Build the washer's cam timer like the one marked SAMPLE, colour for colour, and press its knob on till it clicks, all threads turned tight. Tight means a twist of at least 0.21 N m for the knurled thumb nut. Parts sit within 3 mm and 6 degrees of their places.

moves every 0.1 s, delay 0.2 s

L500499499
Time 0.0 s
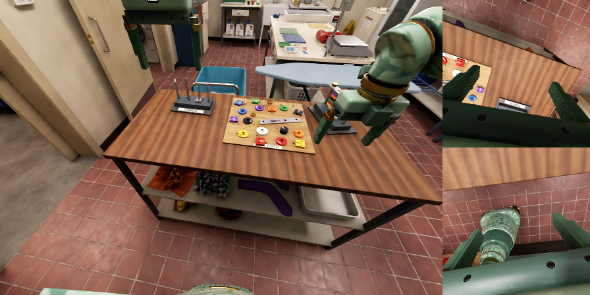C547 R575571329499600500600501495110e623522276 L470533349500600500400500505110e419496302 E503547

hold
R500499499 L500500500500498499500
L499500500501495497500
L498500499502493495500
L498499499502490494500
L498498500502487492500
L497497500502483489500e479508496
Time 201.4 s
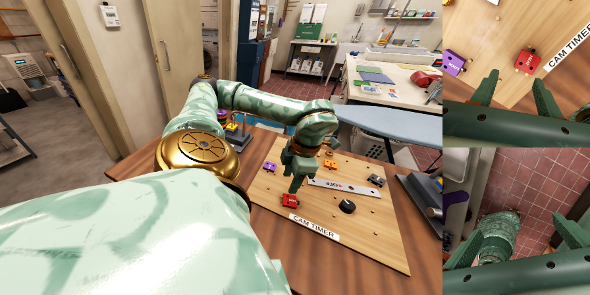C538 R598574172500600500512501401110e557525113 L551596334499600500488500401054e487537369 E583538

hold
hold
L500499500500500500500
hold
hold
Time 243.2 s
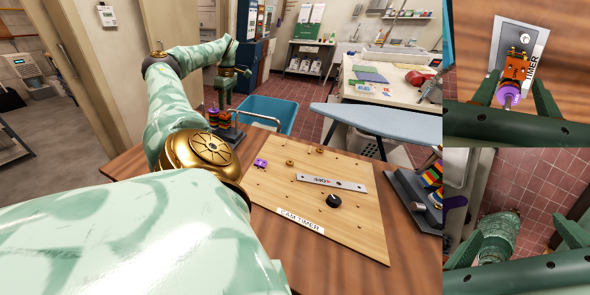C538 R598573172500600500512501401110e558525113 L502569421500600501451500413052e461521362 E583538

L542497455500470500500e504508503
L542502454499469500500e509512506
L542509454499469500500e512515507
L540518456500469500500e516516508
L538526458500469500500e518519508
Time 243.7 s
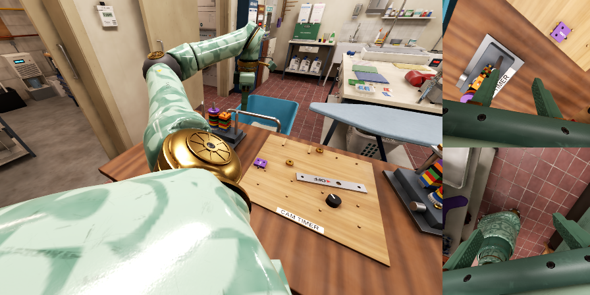C538 R598573172500600500512501401110e557525113 L522563401499600501496501400052e462524363 E583538

L536533461500469499500e518517507
L534537464500470499500
L532539464499470500500
L532539464499470500500
L532538465500471499500
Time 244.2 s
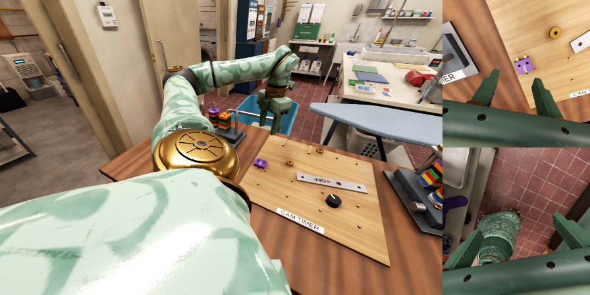C538 R598574172500600500512501401110e558525113 L542578380499600501550501413052e472532367 E583538

L530536467500473499500
L523528474500478499500
L514519483500485500500
L507509492
L502503497500498499500
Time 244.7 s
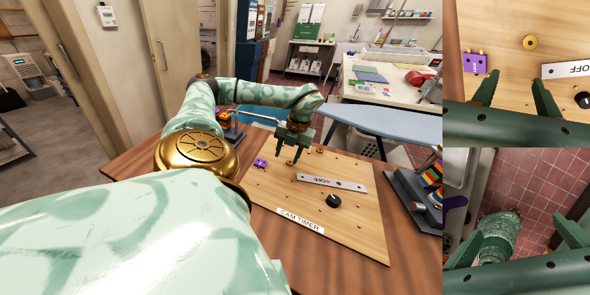C538 R598574172499600500512501401110e557525113 L557597364499600500585501447052e486537369 E583538

hold
hold
B499500500
B494504500
B486511499
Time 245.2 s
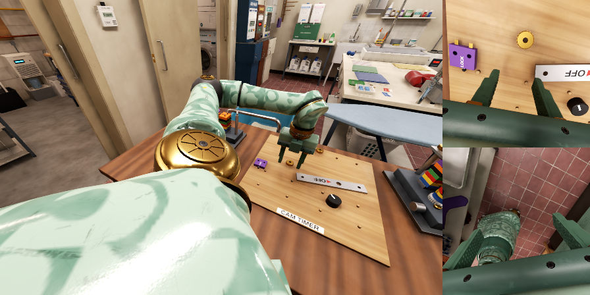C538 R598574172500600501512501401110e558525113 L559599361500600500588500453052e488538369 E583538

B476519499
B469524499
B467526499
L499499500 B469524498
B475519498
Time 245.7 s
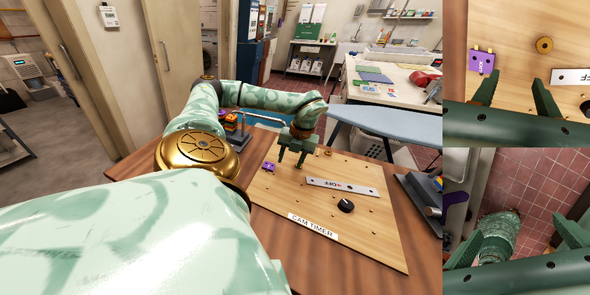C538 R598574172499600501512501401110e557525113 L559599361500600500588500453052e488538369 E583538

B484512499
hold
hold
hold
hold
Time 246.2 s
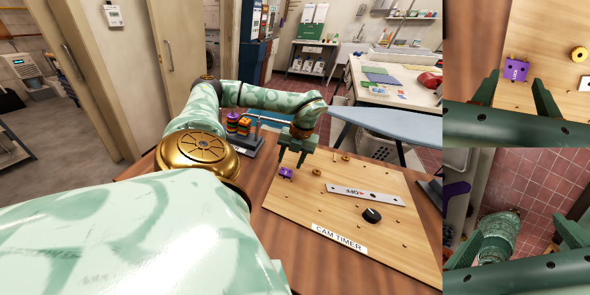C538 R598573172500600500512500401110e558525113 L560599361500600500588500453052e489538369 E583538

hold
hold
hold
hold
hold
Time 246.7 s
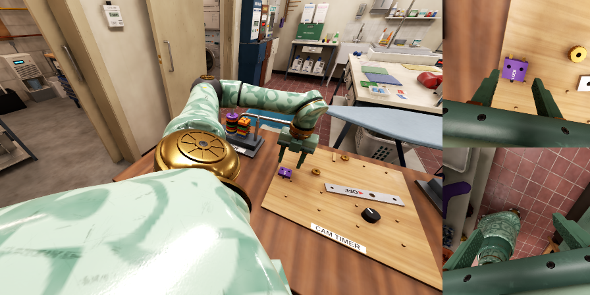C538 R598574172500600501512501401110e558525113 L559599361500600500588500453052e488538369 E583538

L497504500
L496510499
L496518499
L498523500
L499521500
